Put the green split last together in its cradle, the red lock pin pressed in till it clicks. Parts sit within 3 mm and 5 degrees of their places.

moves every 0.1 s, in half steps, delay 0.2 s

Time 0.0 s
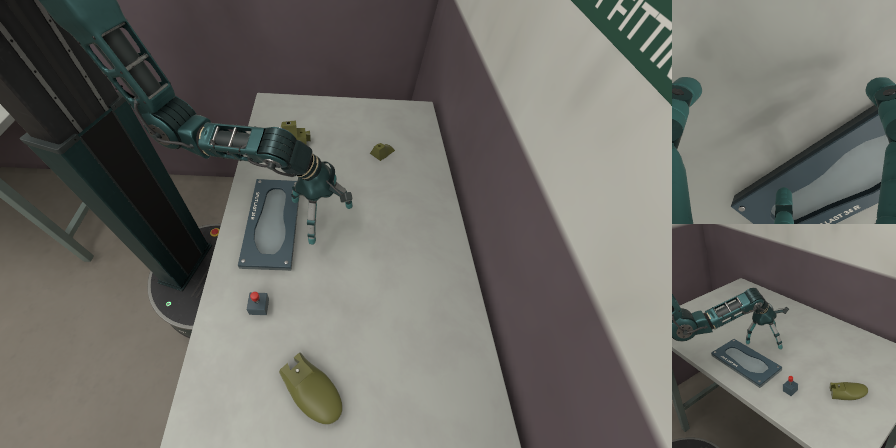C556 R496667372507600494407504464148t500416653i573542653m427542653e415617393

hold
R494496517499490492500t500506500i495497500m505497500
R484488545498476479500t500512500i490494500m510494500
R475482575495464467500t500511500i490494500m510494500
R469478593492454458500t500509500i491495500m509495500
R463474606488446455500t500506500i491495500m509495500
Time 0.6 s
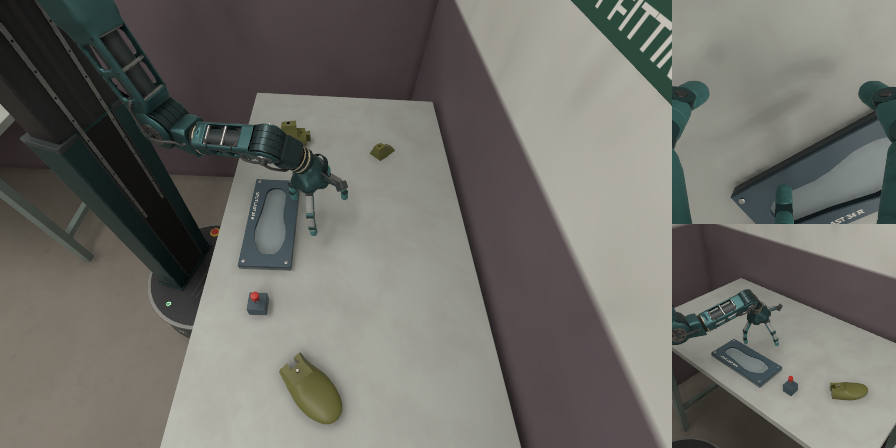C556 R493664383526596494418519446128t500427653i563536653m437536653e405620398

R464472612484442455500t500505500i491495500m509495500
R464474614480438461500t500505500i491495500m509495500
R465474616479436470500t500507500i491495500m509495500
R466478613477432481500t500508500i490495500m509495500
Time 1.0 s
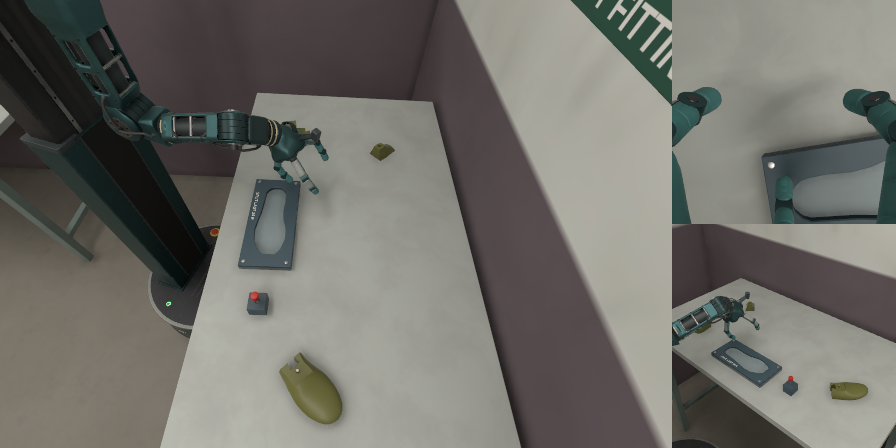C556 R486658408556583500458528414108t500434653i553530653m448530653e383622405

R465484609471430488500t500508500i490494500m510494500
R464488608465430493500t500508500i491495500m509495500
R462492608461432499500t500508500i496498500m504498500
R463494606456436503500t500508500i497498500m504498500
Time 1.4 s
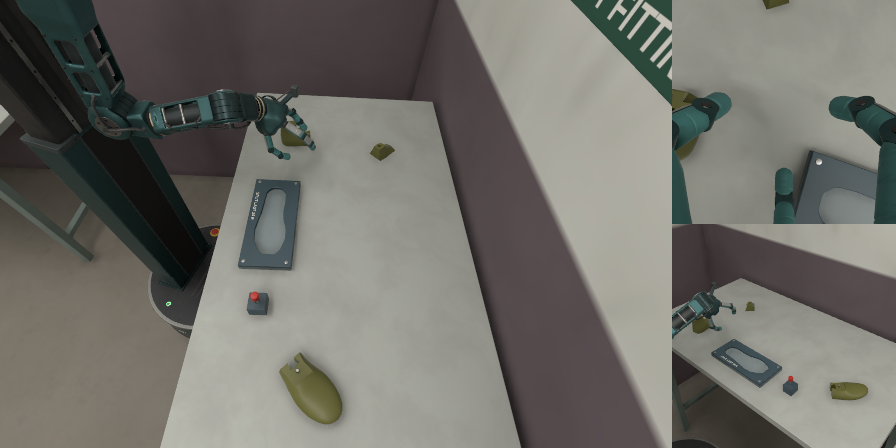C556 R479654430560579510503511401087t500443653i543525653m457525653e380621403

R463496606453440506500t500508500
R468500591460450508500t500504499i491495498m509495498
R475506566470464506500t500520496i472484491m527484491
R485514538483478505500t500504499i496498499m503498499
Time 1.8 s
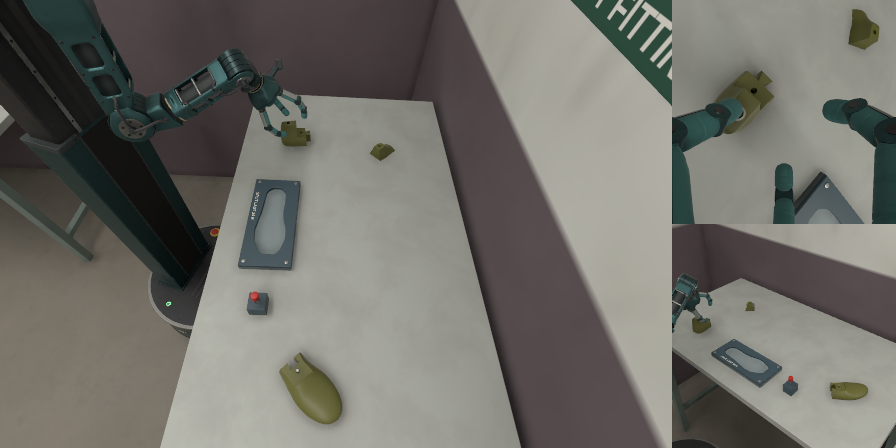C556 R470653453553584508549478415071t500453652i536521652m464521652e391622405

R495520515t500499501i508504502m492504502
R500516500t500492502i516509504
R499506498500500500500
hold
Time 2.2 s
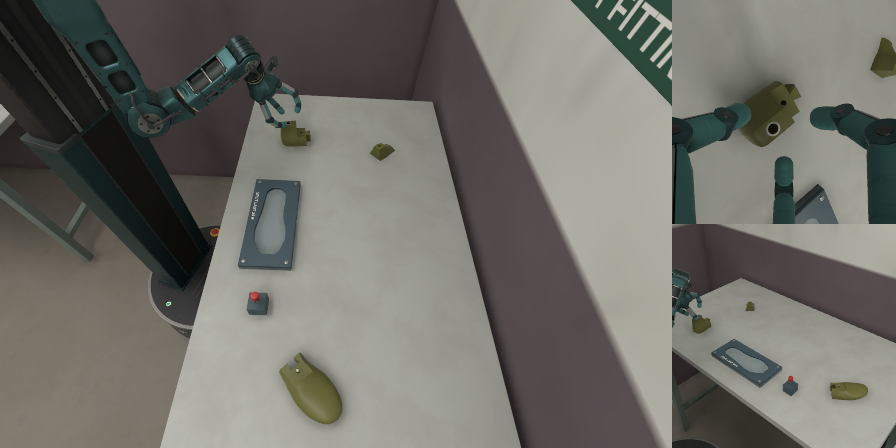C556 R469657457551586507554474420071t500455653i537521652m463522653e394622407

hold
R500504500
R500520500
R502538499
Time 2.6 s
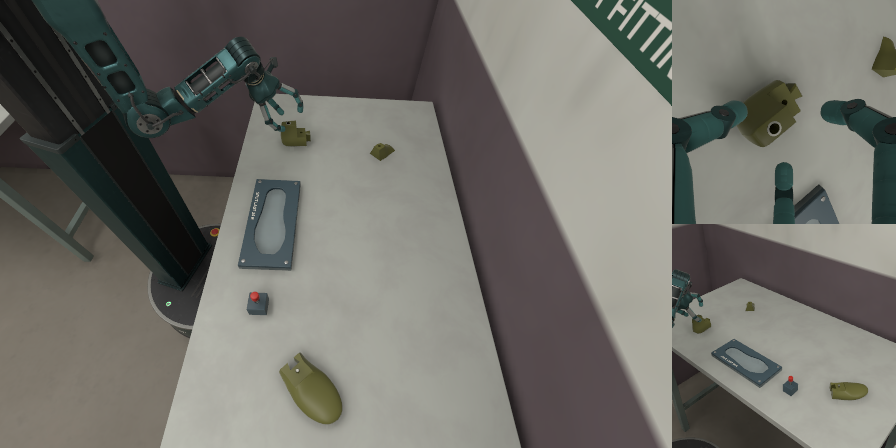C556 R469657457551586507554474420073t500455653i539522652m461522653e394622407

R502548499
R500552500
R498548501
R498542501501500502500t500503500i498499500m503498500
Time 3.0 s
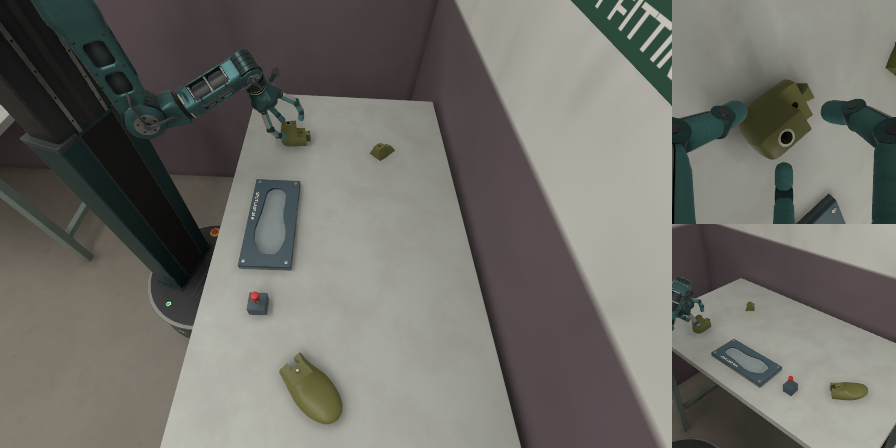C556 R469668457551586507554474420073t500455653i539523652m461522653e393622406

R500530500t500505500i496498500m505497500
R502520499t500505500
R499510498t500503499i497498499m504498499
Rt500510498i487493497m512493497
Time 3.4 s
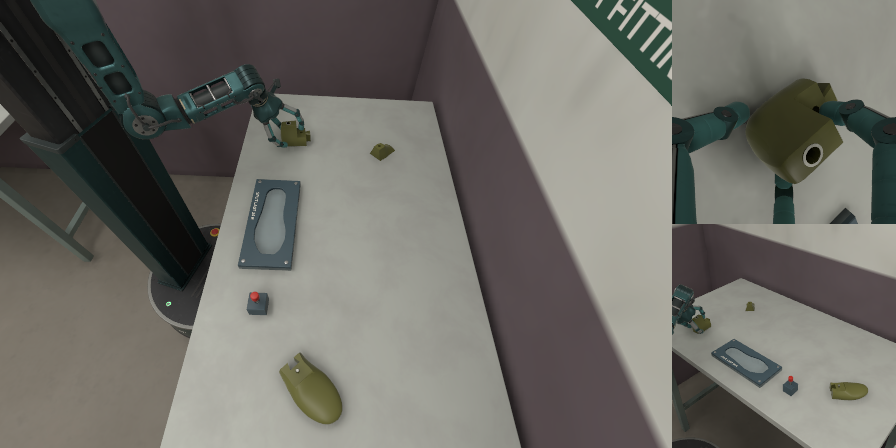C556 R469675457550586507554475420065t500460653i536521652m465520653e392622406

R500500500t500501500i498499500m501500500
Rt500501501i500500501m501500501
Rt500502500i497498500m504498500
Rt500512497i485491496m516491495
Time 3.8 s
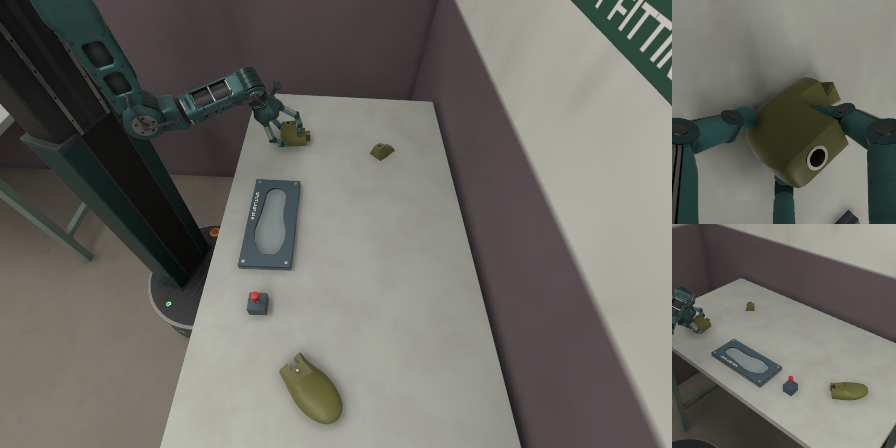C556 R469675457550586507554475420057t500463652i532519652m469518652e392622405

Rt500521493i474485490m526485489
Rt500522492i474485488m527485487
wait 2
R500488500
R500474500
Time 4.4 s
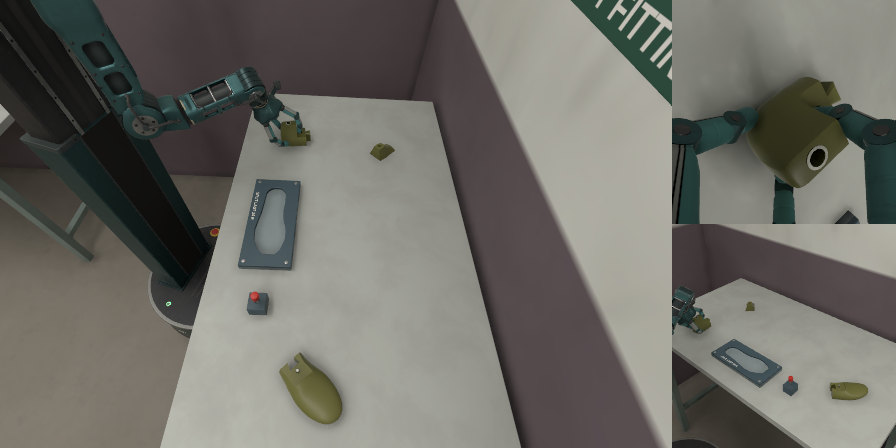C556 R469675457550586507554475420051t500466652i530517652m472516652e392622406

R500460500
R501452491506506498500
R507456465522522495500
R511468433537538496500
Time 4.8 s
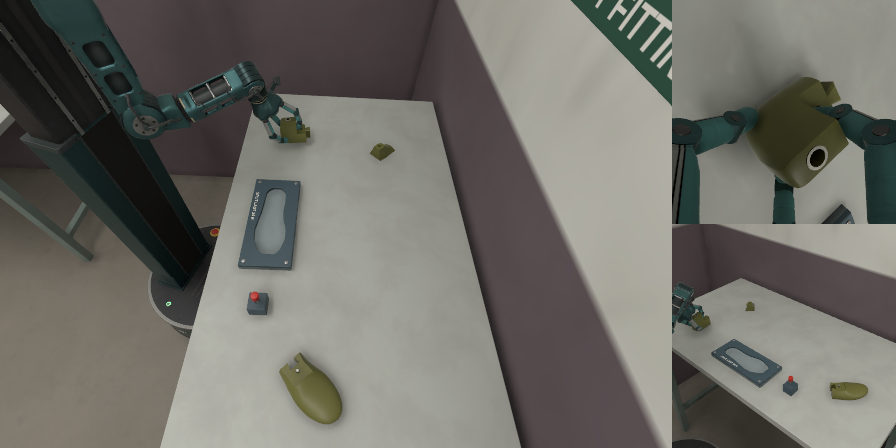C556 R469668457551586507554475420051t500466652i529517652m472516652e392622405

R515472416544548497500
R514472408543556500500
R513470406535562501500
R511470405526564505500
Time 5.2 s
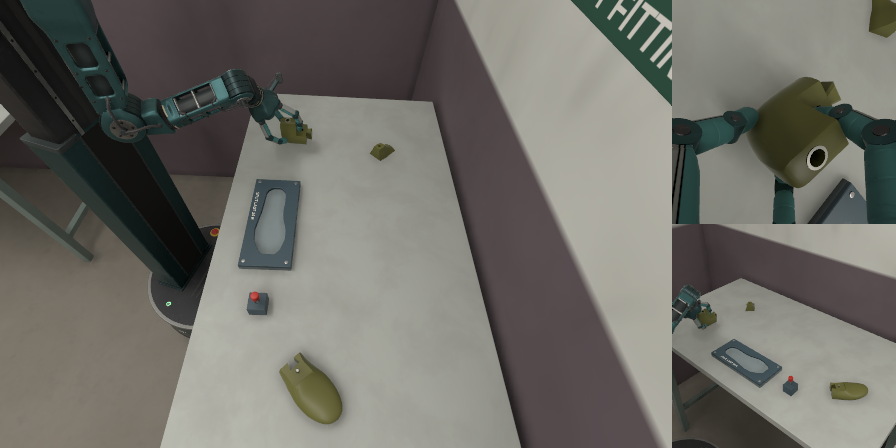C556 R472661442555582515526499404050t500466652i529517652m472516652e379621402

R506480403515566511500
R501492402505568517500
R494502412496566521500
R489506427489564526500
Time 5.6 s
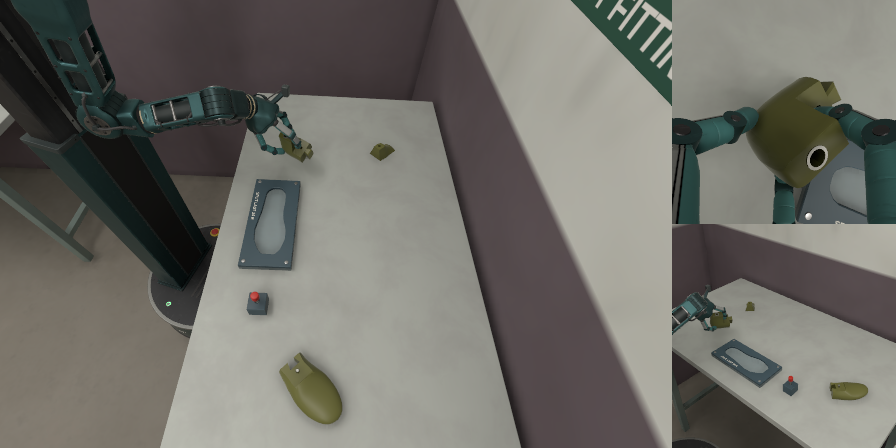C556 R473656417553585498471516406050t500466652i529517652m472516652e373620404

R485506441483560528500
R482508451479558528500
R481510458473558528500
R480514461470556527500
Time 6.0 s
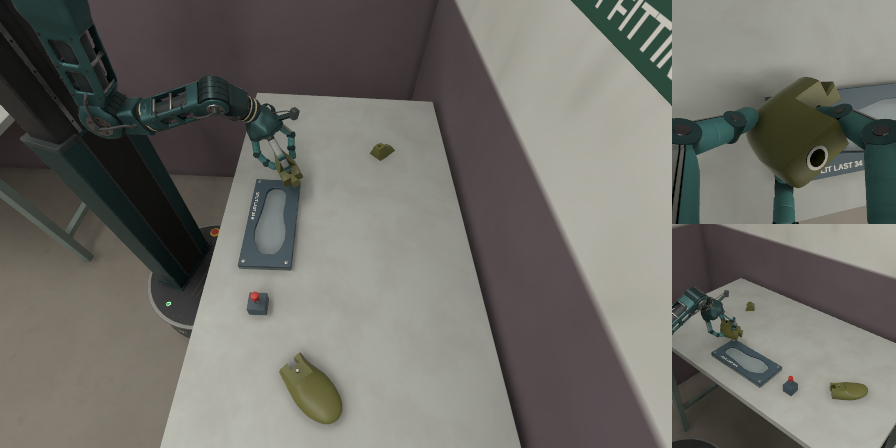C556 R470658404531591474434501425050t500466652i529517652m472516652e378621403

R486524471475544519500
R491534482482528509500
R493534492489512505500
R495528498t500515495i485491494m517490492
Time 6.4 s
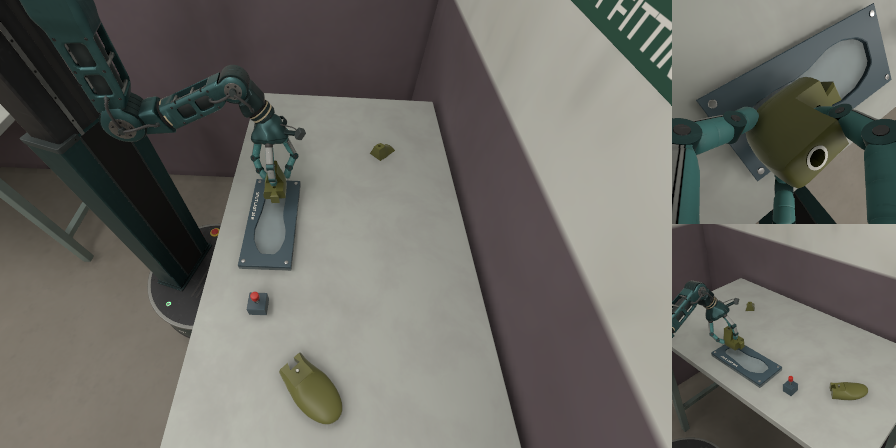C556 R465662396502587452414477455040t500471650i525514650m476514650e386622403

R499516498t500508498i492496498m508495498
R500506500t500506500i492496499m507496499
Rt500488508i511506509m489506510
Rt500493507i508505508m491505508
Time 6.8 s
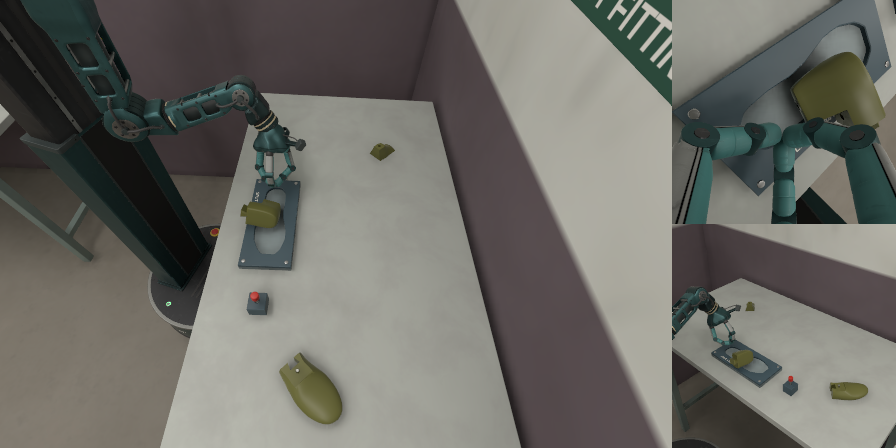C556 R464667395499586449413474459000t500490645i507504644m495503643e386622403

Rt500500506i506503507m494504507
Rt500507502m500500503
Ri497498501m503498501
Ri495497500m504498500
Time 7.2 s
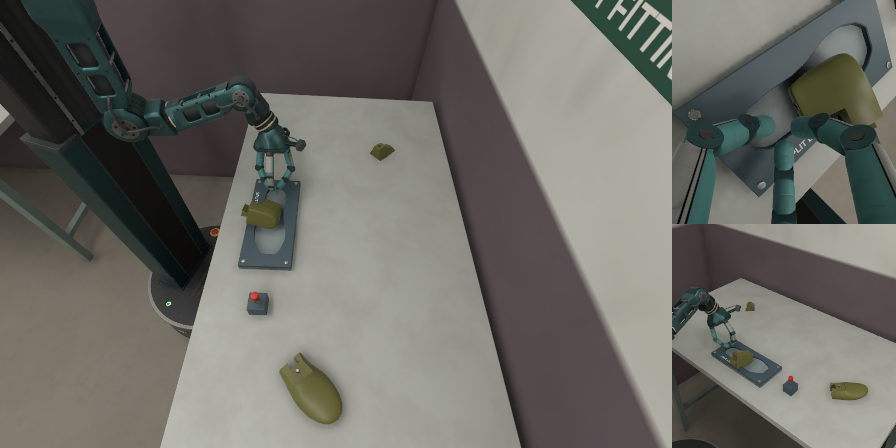C556 R465667395499586449413474459014t500487653i514508653m487508653e386622403

R500498500t500494500i501501500m497502500
R499490498501498502500t500488500i508504500m491505500
R498482496501496502500t500483500i513508500m486508500
R498476494500494504500t500482500i516509500m484509500
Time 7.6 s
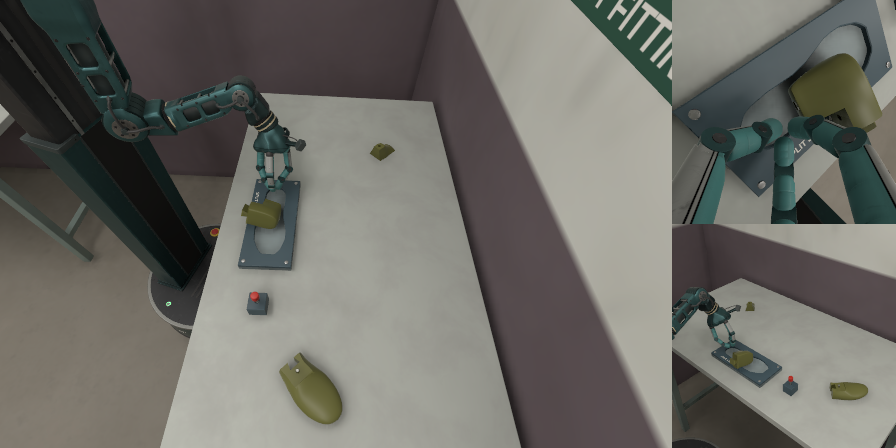C556 R464666395499586449413474458015t500484653i513508653m486508653e386622403

R496474491500492506500t500482500i517510500m483510500
R495474489501488508500t500482500i517510500m483510500
R495474487502484510500t500482500i517510500m483510500
R493476483502482514500t500482500i517510500m484509500
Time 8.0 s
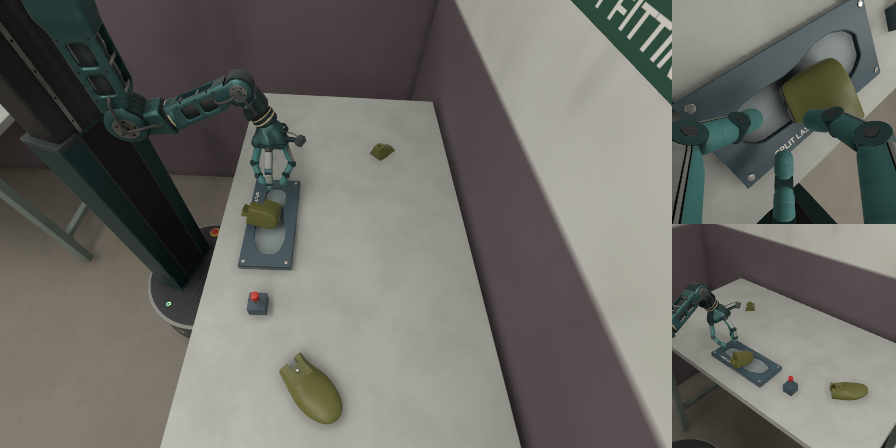C556 R464661393499586449416471453053t500464653i530517653m470517653e387622403

R492482480502480516500t500484500i515509500m485509500
R493488477502478516500i510506499
R493492477502476514500
R491496478502476516500
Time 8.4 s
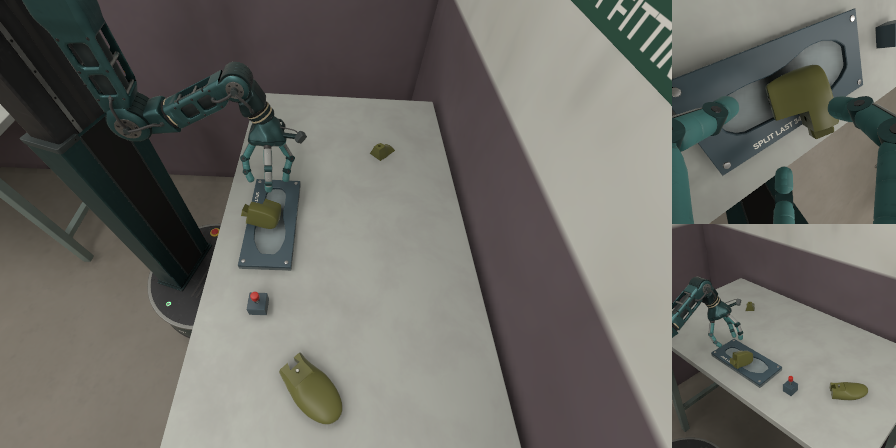C556 R462657389497587451430463439100t500441653i550529653m450529653e389622404

R489502479502476516500
R492506480504476516500
R492510481504478516500
R492512481503482514500
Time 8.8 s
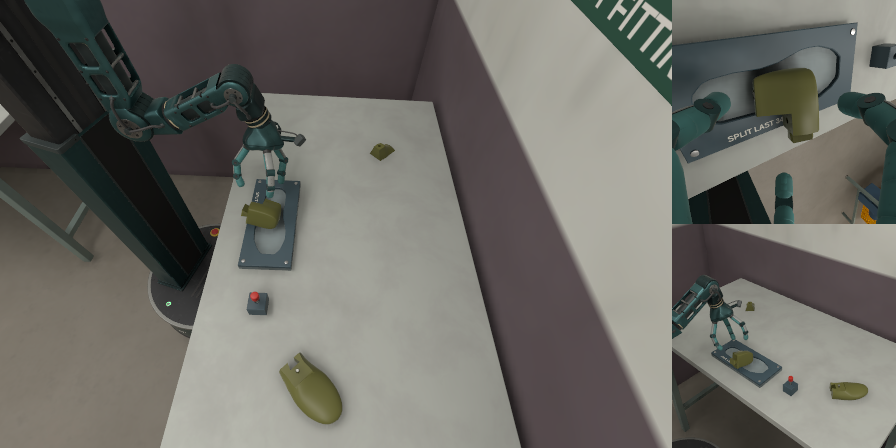C556 R460657385496587451445458428104t500440653i552530652m448530653e391622404

R494514485502484510500
R496512491500490506500
R498510494500496504500
R499506498
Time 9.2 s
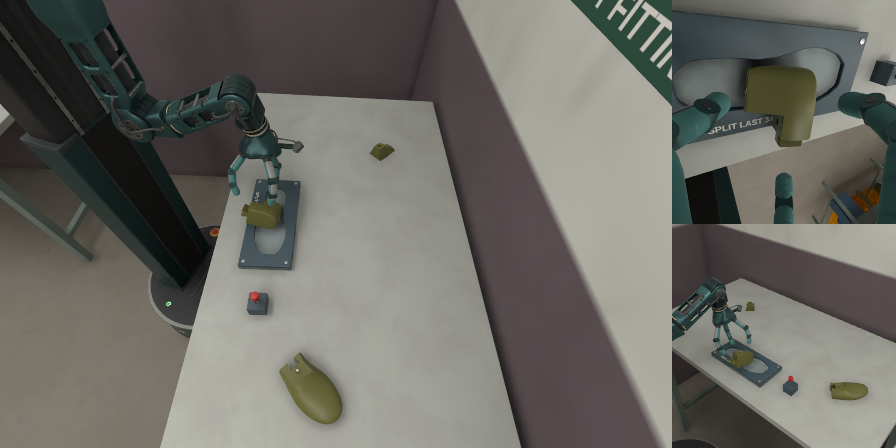C556 R459660381495588453460455420104t500440653i552530652m448530653e392622403

hold
hold
R500512494502500499500
R499524487504500498500
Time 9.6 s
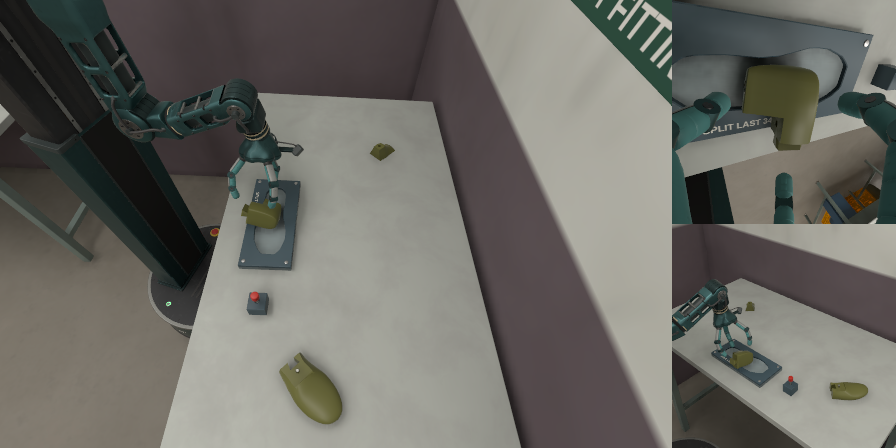C556 R459660381494588453460455420104t500440653i552530652m448530653e393622403

R498528484
R498526484502500499500t500503499i498499500m501499499
R497522488t500505500i495497501m504498500
R499516492t500514499i483490499m516491499
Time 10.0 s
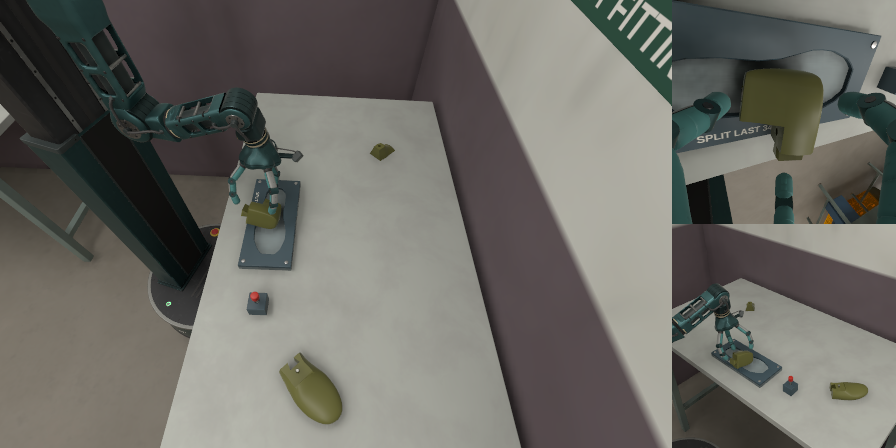C556 R458665378495589454460456419104t500440653i552530652m448530653e391622403

R500510496t500502500i496498500m504498500
Rt500497500i503502500m498501500
Rt500494500i506504500m494503500
R500500500t500502500i501500500m503499500
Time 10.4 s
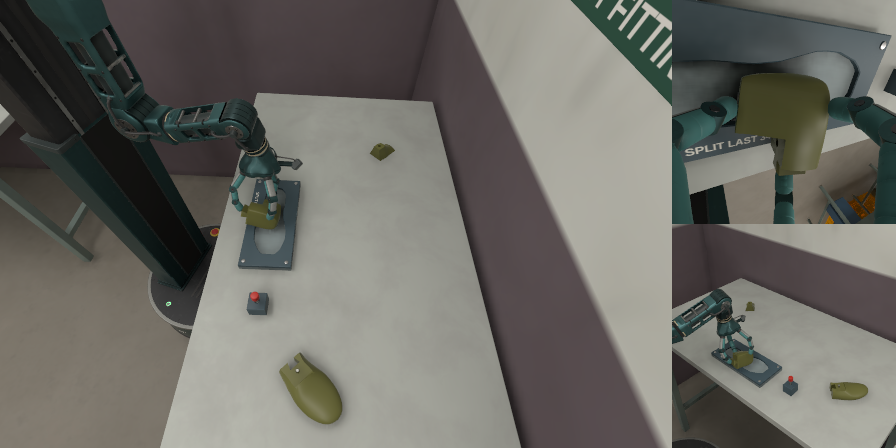C556 R458668376495589455460457419091t500445653i546527652m454527653e391622403

Rt500510500i500500499m510494500
Rt500512500i500500499
Rt500503500i499500500m502499500
Rt500508499i485491499m511494498
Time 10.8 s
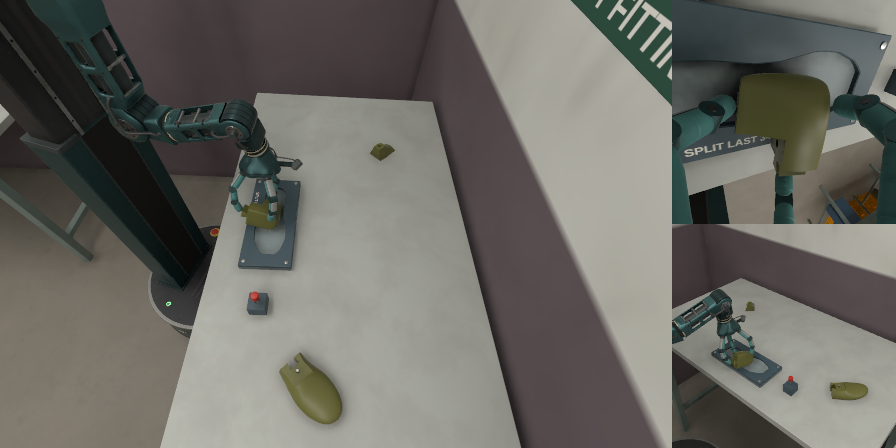C556 R458668377495589455460457419087t500450653i548528652m458525653e391622403

Rt500518496i470483494m524486493
Rt500527493i461478488m534481487
Ri464479489m532482488
Ri467481490
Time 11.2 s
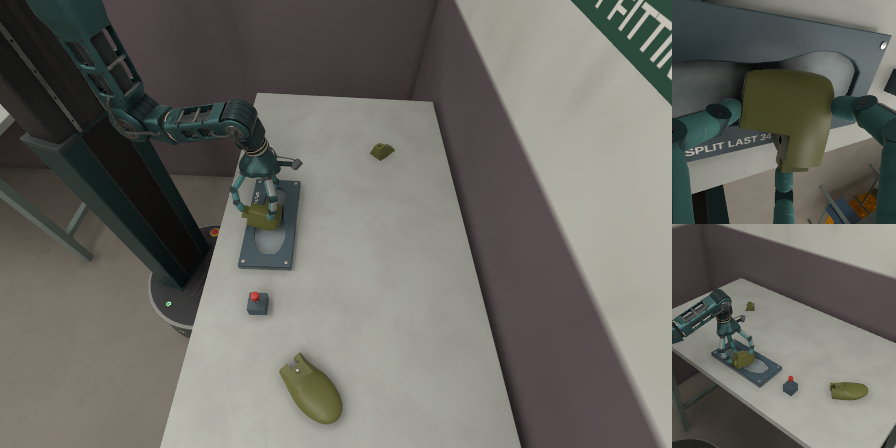C556 R458668376495589454460456419079t500452652i544525652m461523652e391622403

Rm530483489
hold
R500500500500500500500i467480490
hold
hold
